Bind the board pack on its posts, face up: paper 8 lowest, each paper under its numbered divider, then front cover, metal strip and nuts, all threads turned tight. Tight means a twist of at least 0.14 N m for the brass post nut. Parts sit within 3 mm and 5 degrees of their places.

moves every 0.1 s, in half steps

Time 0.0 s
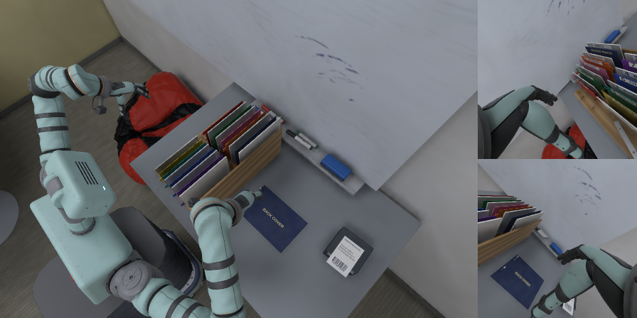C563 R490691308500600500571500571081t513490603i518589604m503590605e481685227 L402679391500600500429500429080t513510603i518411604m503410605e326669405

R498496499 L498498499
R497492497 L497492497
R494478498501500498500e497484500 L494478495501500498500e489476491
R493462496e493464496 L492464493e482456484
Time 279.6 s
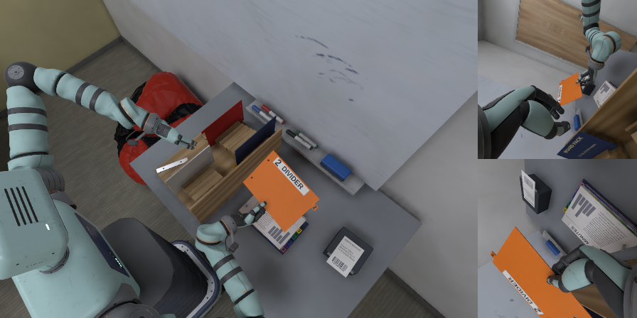C563 R504720319570456556540589520000t514535604i518543605m505543605e498713229 L445694360552585510425540554014t513474604i517447605m503447605e340638384

R487560481474490533500 L451576523506518502500e517460483
R483574477467488540500 L441592528506520505500e507506504
R482580479464486541500 L446594522505518507500e498542520
R486578483467488535500 L463580515505512504500e499552523
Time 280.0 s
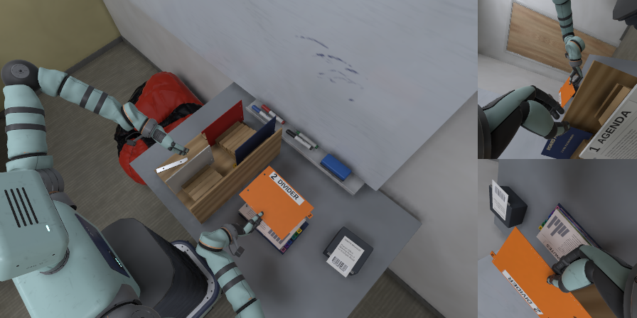C563 R501738315572490569512599501000t514535604i518543605m505543605e499710224 L434713365552585506433536565014t513474604i517447605m503447605e340638384

R491570486478492526500 L481556507503506503500e504540517
R495558490487496515500 L494530500e508524509
R498540493495498506500 L500510497e507508504
R498524496499498502500 Le504500501
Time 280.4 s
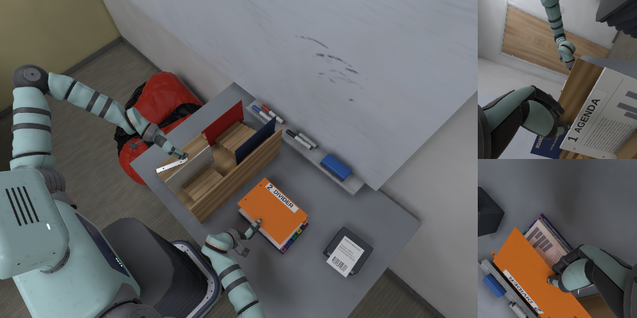C563 R500752313569508572500599489000t514535604i518543605m505543605e499710223 L432722367551586506434534567014t513474604i517447605m503447605e341644386

R498508499
hold
Rm499487492
hold
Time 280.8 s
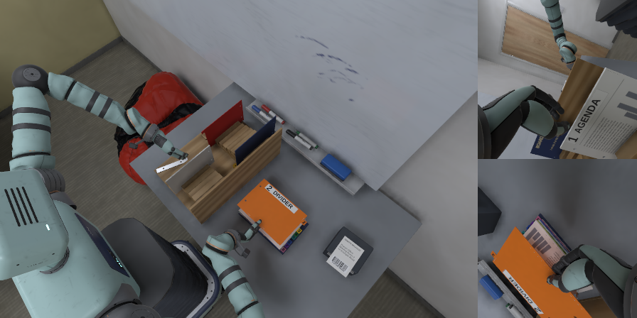C563 R499753313569508572500599489000t514535604i518543605m505543605e499711223 L432722367551586506434534567014t513474604i517447605m503447605e341644386

hold
hold
R501496498 L500496497
R503496497
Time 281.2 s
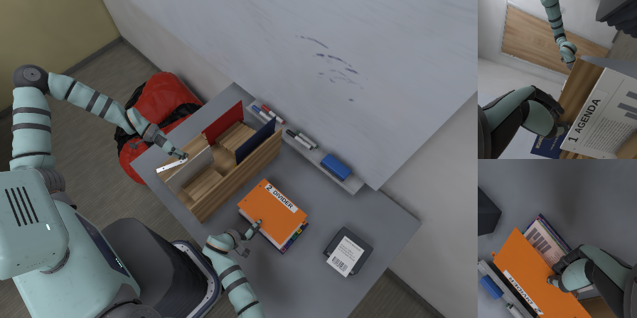C563 R500753313569508572500599489000t514535604i518543605m504543605e499711223 L432722367551586506434534567014t513474604i517447605m503447605e341644386

R501498498
hold
L500498497
hold
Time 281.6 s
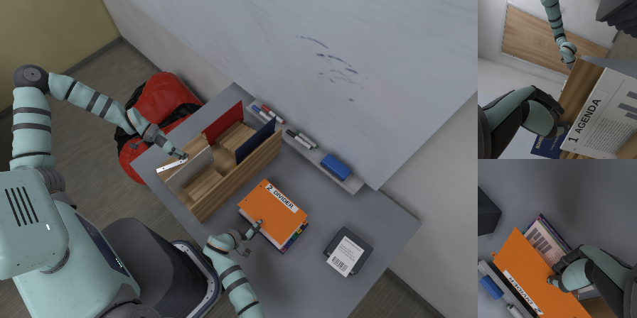C563 R500753313569508572500599489000t514535604i518543605m504543605e499710223 L432722366551586506434534567014t513474604i517447605m503447605e341644386

Le492512503
Le481530507
Le478534507
Le482530505
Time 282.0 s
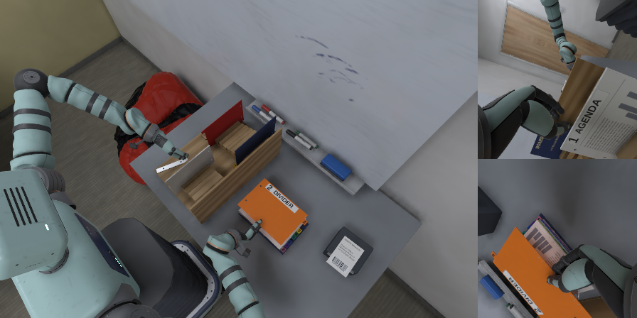C563 R500753313569508572500599489000t514535604i518543605m504543605e499710223 L432722366551586506434534567014t513474604i517447605m503447605e337649387

Le483526504
Le486528504
L500496497500502500500e486528504
L498496499e486528504
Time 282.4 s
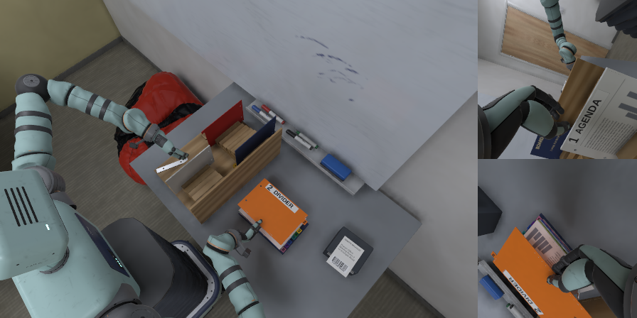C563 R500753313569508572500599489000t514535604i518543605m504543605e499710223 L432722366551586506435534568014t513474604i517447605m503447605e334654388

Le489528504
hold
hold
hold
hold
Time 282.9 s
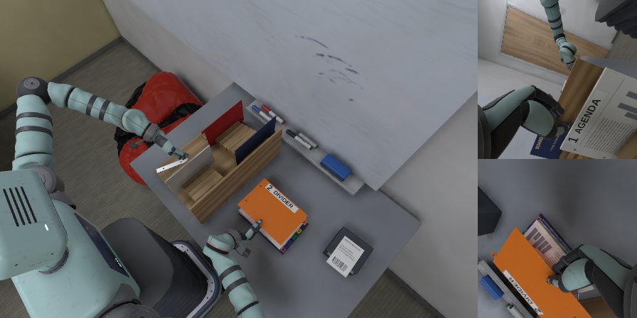C563 R500753313569508572500599489000t514535604i518543605m504543605e499710223 L432722367551586505435534568014t513474604i517447605m503447605e332658388

Le495516503
Re502502501 Le489530501
Ri498483491m500486491 Le487534499
Le484534500
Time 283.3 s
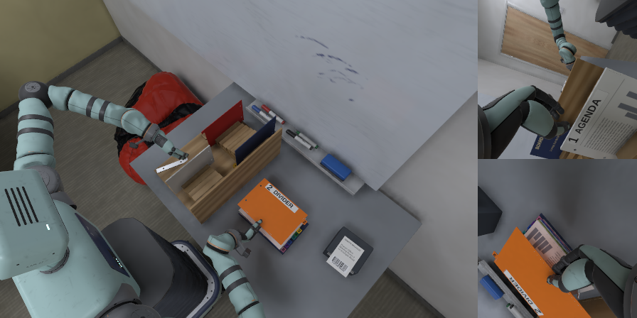C563 R500753313569508572500599489000t514535604i518544605m504542605e499710223 L432722367551586505435534568014t513474604i517447605m503447605e330662388

Le487540499
Le490542499
Le490542499
hold
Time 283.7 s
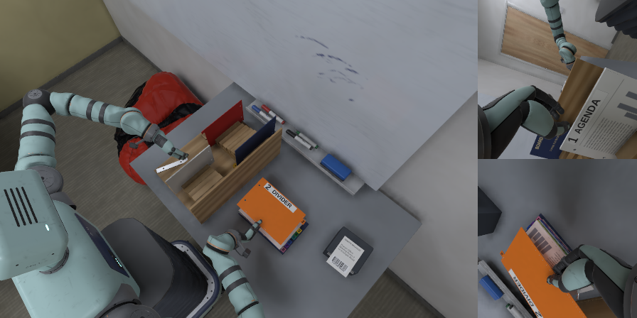C563 R500754313569508572500599489000t514535604i517544605m504541604e499710223 L432722367551586505435534568014t513474604i517447605m503447605e327671388

hold
hold
hold
hold
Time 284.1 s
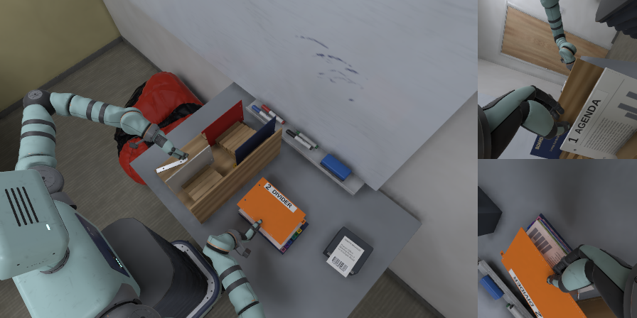C563 R500753313569508572500599489000t514535604i517544605m504541604e499710223 L432722366551586505435534568014t513474604i517447605m503447605e326671388

hold
L503494497500500497500
L510484495497500492500
L517476493496498486500
L522468493496498480500e504512501
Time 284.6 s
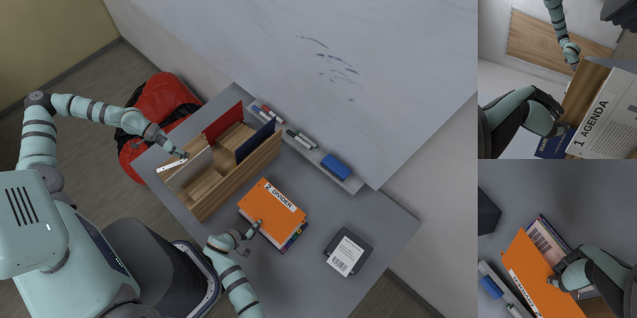C563 R500753313569508572500599489000t514535604i517544605m504541604e499710223 L435719366556583504437539567014t513474604i517447605m503447605e326673388

Rt501528485m501488493 L527458494495496475500e504514501
L531452498495492472500e504518501
L534450506495488469500e507524501
L534446516495482469500e506528500
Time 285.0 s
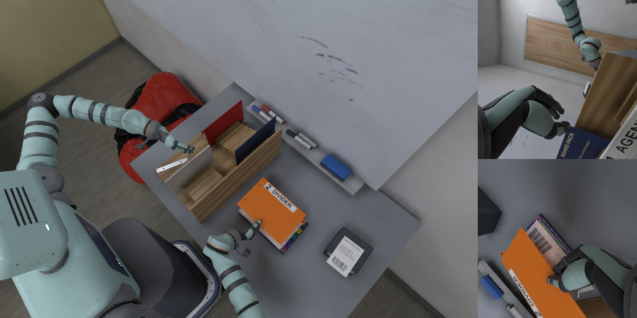C563 R500753313569508572500599489000t514534604i517544605m503541605e499710223 L442709366571570505443554562014t513474604i517447605m503447605e327676388

L530450526497476473500e506528500
L525458535498472477500e506528500
L518468543500468484500e504532498
L511482545500466494500e503534497
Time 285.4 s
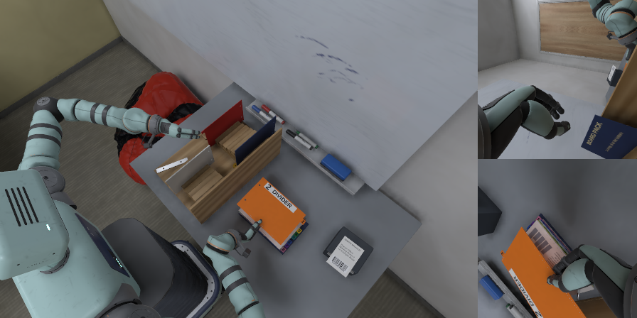C563 R500753313569508572500599489000t514534604i517544605m503541605e499711223 L448699375579558520441565548014t513474604i517447605m503447605e328682388

L503500542500468506500e504534495
L494514537500474516500e502536494
L486526525499482523500e501536493
L481534510499492528500e501534493
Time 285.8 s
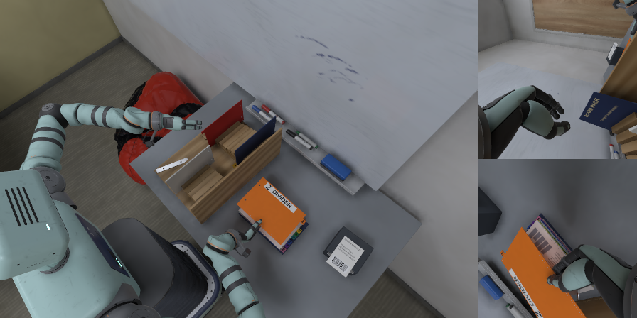C563 R500753313569508572500599489000t514534604i517544605m503541605e499710223 L447703384567566534426558535014t513474604i517447605m503447605e328689387

L477536496499502531500e501530493
L473536482498512530500e499530492
L471530469496520529500e499528492
L470522461495526524500e499524492
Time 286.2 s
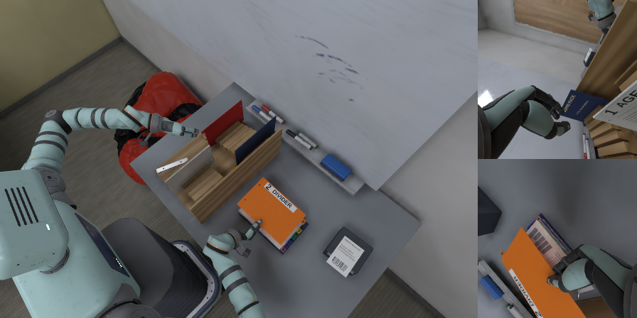C563 R500753313569508572500599489000t514534604i517544605m503541605e499710223 L442711382554578530418542539014t513474604i517447605m503447605e327695385

L472514457495532517500e499522492
L472508457497534513500e498520493
L475502459496530507500e500518494
L479498463496528505500e501514496
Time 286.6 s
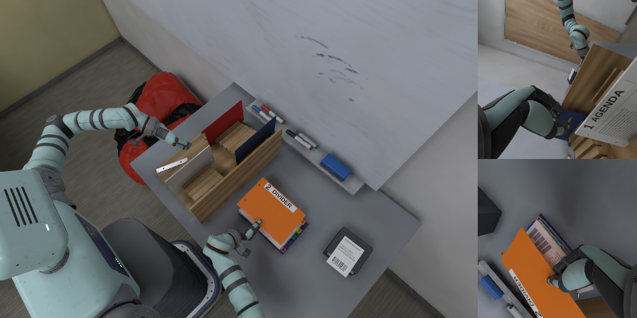C563 R500753313569508572500599489000t514534604i517544605m503541605e499710223 L435715371550586514426533559014t513474604i517447605m503447605e326700383

Rt500528484 L483494471496524502500e501510496
L487494478497516500500e501508496
L492496488498508499500
L497496495498504499500
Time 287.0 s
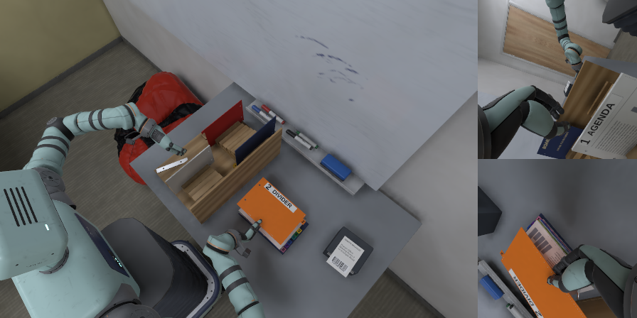C563 R500753313569508572500599489000t513534604i517544605m503541605e499710223 L432714367551586506434534567014t513474604i517447605m503447605e326701382

hold
hold
L500498497
L498504496
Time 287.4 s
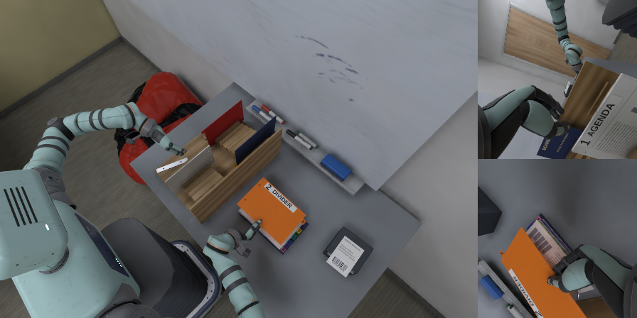C563 R500753313569508572500599489000t513535604i517544605m503541605e499710223 L432714367551586505435535567014t513474604i517447605m503447605e326701382

L497518497
L498530499
L498530499
L498520499
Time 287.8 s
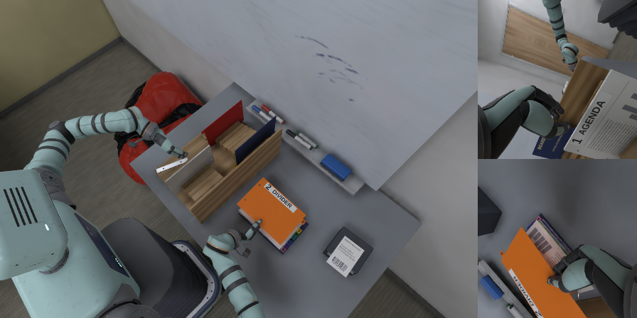C563 R500753313569508572500599489000t513535604i517544605m503541605e499710223 L432720366551586505435535567014t513474604i517447605m503447605e325705380

L498510499
hold
hold
hold
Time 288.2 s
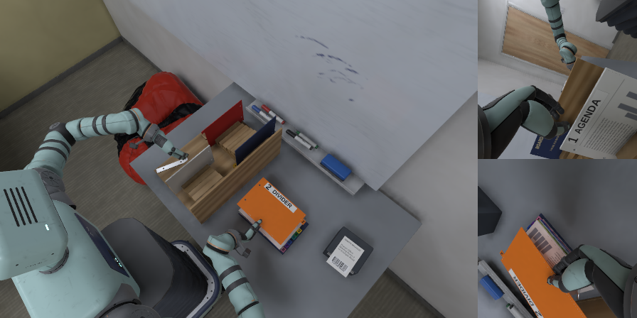C563 R500753313569508572500599489000t513535604i517544605m503541605e499710223 L432722366551586505435535567014t513474604i517447605m503447605e325706380

R500498497498500499500 L501510496
R500500497497500495500 L504524493
R500504497495500493500 L505532491
R500506497494498492500 L505532491
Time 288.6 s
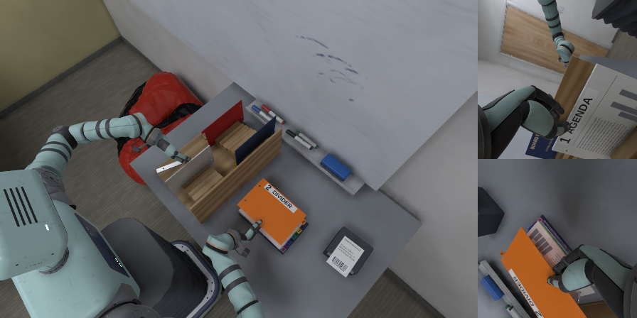C563 R500754313569508572503599487000t513535604i517544605m503541605e498711224 L433727366551586505435535567014t513474604i517447605m503447605e326709378

R498506496495498490500 L505528491
R498506496495500490500 L504524493
R500506497494500492500 L501520496
L498516499
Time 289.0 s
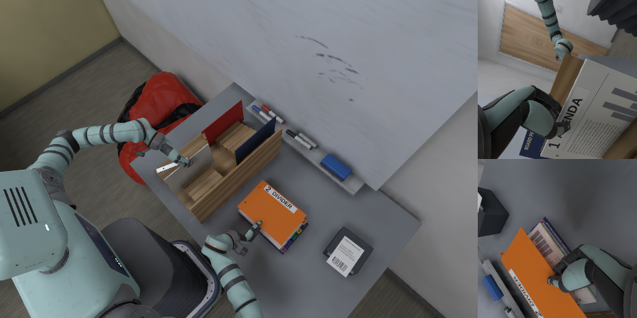C563 R500756313568507573510598482000t513535604i517544605m503541605e497713225 L434733364551586505435535567014t513474604i517447605m503447605e326713376

R500500497497500497500 L497508500
hold
hold
R498496499t499528484 Lt499499500i500502500m500503500
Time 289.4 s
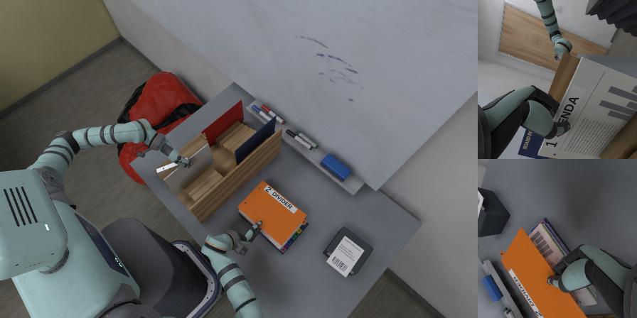C563 R500757313569507572510598481000t513535604i517544605m503541605e497713225 L434734365551586505435535567014t513474604i517447605m503447605e326714376

Lt499496500i500504500m500505500
Lm500505500
Lt500496500i500504500m500505499
Lt500496500i500504500m500505499
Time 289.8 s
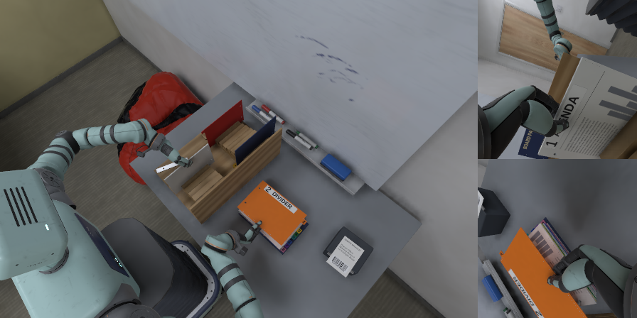C563 R500756313569507572510598481000t513535604i517544605m503541605e497713225 L434734365551586505435535567005t513470604i517451605m503453605e326713376

Li500504500m500505500
Lt500501500i500504500m500499500
Li500505500m500499500
Lt501496499i500501499m500503499
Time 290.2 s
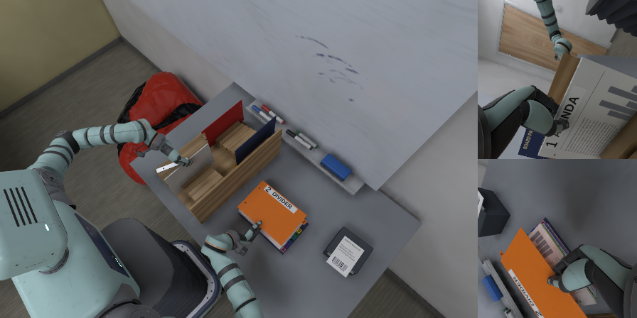C563 R500756313569507572510598481000t513535604i517544605m503541605e497713225 L434734365551586505435535567004t512471604i517456606m503453605e326713376

Lt501489497i500504497m500506498
Lt502483494i499508496m500507497
Lt502482493i499509496m501507497
hold
Lt502484494m501507496
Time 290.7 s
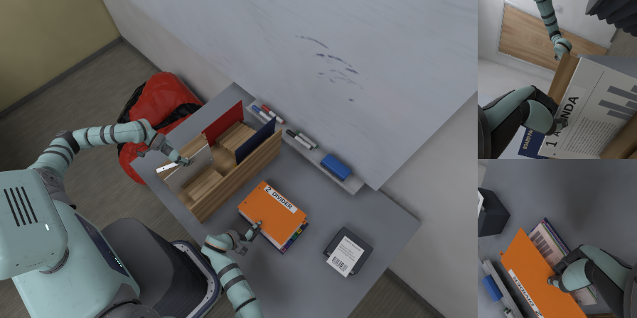C563 R500756313569507572510598481000t513535604i517544605m503541605e497713225 L434734365551586505435535567000t512468604i517456604m503455606e326713376

hold
hold
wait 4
R498498499500500497500 L500482497508500507500
R500498497498500493500 L501464496515500513500
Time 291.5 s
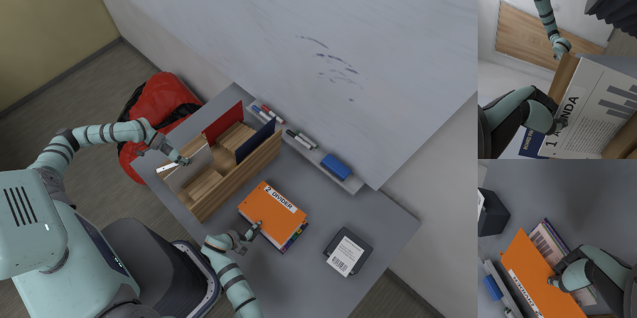C563 R500756313569506572512597480000t513535604i517544605m503541605e497713225 L434732365548587509434529569000t512468604i517456604m504455605e327712377

R500498497496502489500 L504440493521500521500
R498498499496502486500 L504418493527500527500
R498498499496502489500 L502402494526500525500
R500498497497502492500 L501390496518500519500
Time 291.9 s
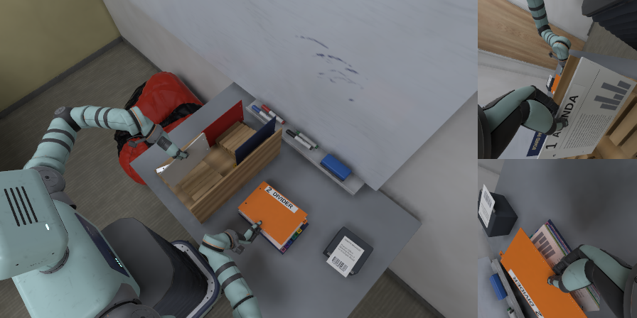C563 R500757313570503571519596477000t513535604i517544605m503541605e496715227 L434717364533591524431506572000t513468604i517456604m504456604e336694387

R500502497 L498386496509500511500e537422524
R500506497 L498390496
R498504499 L500410497
R498500499 L498436499
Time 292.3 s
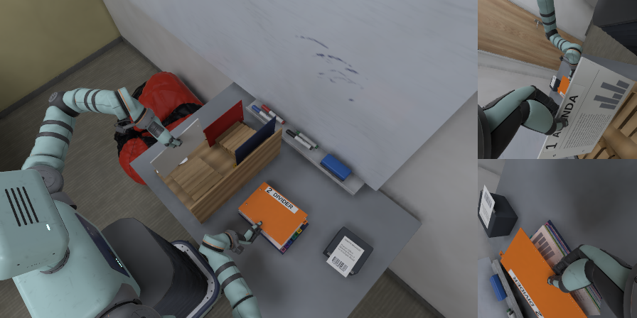C563 R501758313570502571521595477000t513535604i517544605m503541605e495717227 L434693364529592528430500572000t513468604i516456604m504456604e342678391

R498500499 L498466499
R498500499
R498500499
R498500499
